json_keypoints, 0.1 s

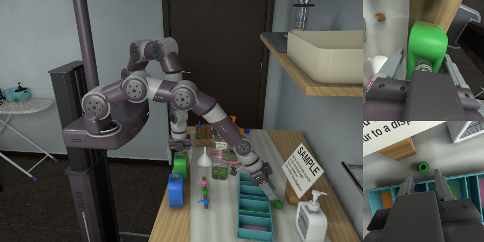R 692 -180 77, 54 -2 -84, -4 -100 0, 44. L 315 -13 82, 1 0 -100, -99 -13 -1, 80. Base. Camera 518 -1069 742, -16 90 -40, 99 17 -3
{"right": {"points": [626.4, -177.4, 177.9, 693.0, -147.8, 77.3, 690.3, -211.9, 77.1]}, "left": {"points": [314.8, -13.2, 201.9, 265.8, -19.6, 81.6, 365.1, -6.4, 82.1]}, "base": [0.0, 0.0, 0.000]}

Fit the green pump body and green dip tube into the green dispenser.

{"right": {"points": [626.2, -177.3, 178.1, 692.7, -147.7, 77.5, 690.1, -211.7, 77.4]}, "left": {"points": [314.6, -12.6, 240.8, 265.7, -20.1, 120.6, 364.7, -5.3, 121.0]}}
